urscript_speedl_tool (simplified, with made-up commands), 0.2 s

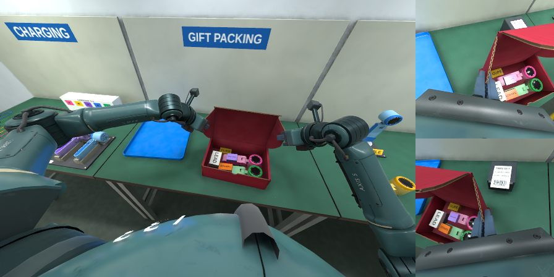R 278 365 372, -15 74 66, 98 0 22, 3. L -10 368 444, 46 74 50, 73 0 -68, 2. Base. Camera 1353, 0 70 71, 100 0 0

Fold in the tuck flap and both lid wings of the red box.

right: speedl(in_tool([0.001, -0.041, 0.001, -0.47, 0.02, 0.53]), a=5)
right: rq_move(243)
left: speedl(in_tool([0.002, 0.038, 0.001, 0.47, 0.01, -0.51]), a=5)
left: rq_move(244)
set_base([0.000, 0.000, 0.00])
